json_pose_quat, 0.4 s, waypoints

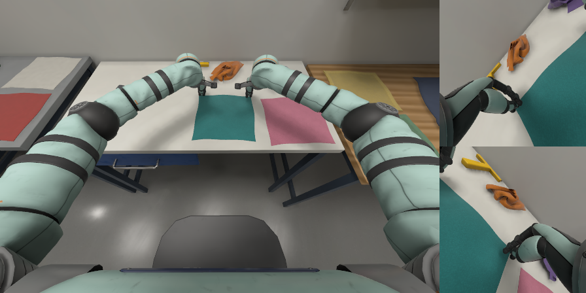R 675 -127 855, 1 0 -100, 100 -3 1, 0, tips 11 49 98, 20 39 105, 3 39 100. L 687 79 852, 1 0 -100, -100 4 -1, 0, tips 12 -45 102, 21 -41 103, 2 -40 102. Base. Head 0 50. Camera 160 0 1305, 50 0 -87, 0 -100 0
{"right": {"position": [0.675, -0.127, 0.855], "rotation": [0.002, 0.718, 0.696, 0.003], "gripper": 0.000, "thumb": [0.011, 0.049, 0.098], "index": [0.020, 0.039, 0.105], "middle": [0.003, 0.039, 0.100]}, "left": {"position": [0.687, 0.079, 0.852], "rotation": [0.004, -0.693, 0.721, -0.001], "gripper": 0.000, "thumb": [0.012, -0.045, 0.102], "index": [0.021, -0.041, 0.103], "middle": [0.002, -0.040, 0.102]}, "base": [0.000, 0.000, 0.000], "head": [-0.001, 0.873]}

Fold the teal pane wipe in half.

{"right": {"position": [0.670, -0.128, 0.859], "gripper": 0.017, "thumb": [0.009, 0.023, 0.105], "index": [0.022, 0.054, 0.105], "middle": [0.000, 0.054, 0.104]}, "left": {"position": [0.680, 0.079, 0.856], "rotation": [0.004, -0.693, 0.721, 0.000], "gripper": 0.014, "thumb": [0.009, -0.025, 0.105], "index": [0.021, -0.052, 0.105], "middle": [0.001, -0.053, 0.104]}}
